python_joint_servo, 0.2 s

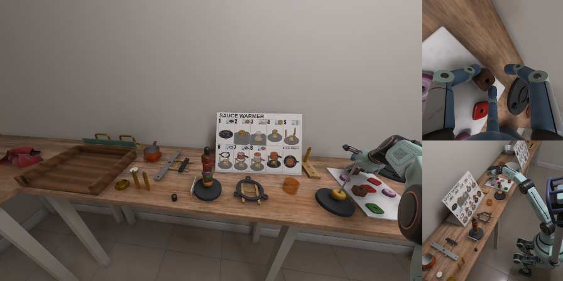R joints 42 40 50 25 40 27, 643 -484 49, 60 -30 -74, 6 -91 41, 48, tips 0 -33 146, 28 16 146, -27 15 146. Torso joints 67. Base. Camera 100 210 478, 88 0 -47, 0 -100 0
arm.servo_j([0.727, 0.693, 0.874, 0.443, 0.704, 0.480])
arm.gripper.move(0.048)
arm.move_thumb(0.000, -0.033, 0.146)
arm.move_index(0.028, 0.016, 0.146)
arm.move_middle(-0.027, 0.015, 0.146)
torso.move(0.067)
base.move(0.000, 0.000, 0.000)

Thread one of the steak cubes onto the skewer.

arm.servo_j([0.727, 0.694, 0.886, 0.450, 0.690, 0.470])
arm.gripper.move(0.042)
arm.move_thumb(0.000, -0.030, 0.146)
arm.move_index(0.024, 0.014, 0.145)
arm.move_middle(-0.023, 0.013, 0.145)
